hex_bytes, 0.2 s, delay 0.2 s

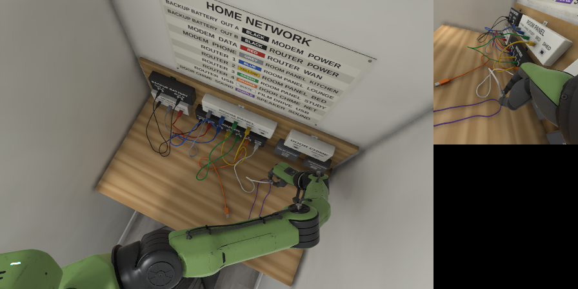R 217 1143 223, -21 97 -13, -58 -2 81, 3, tips 16 34 124, 16 60 125, 7 45 63, -10 43 55. Base. Camera 2063, -1 95 31, 100 1 0

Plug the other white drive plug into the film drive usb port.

800800800800800800FFF800800800800800800800800800800800800800800800
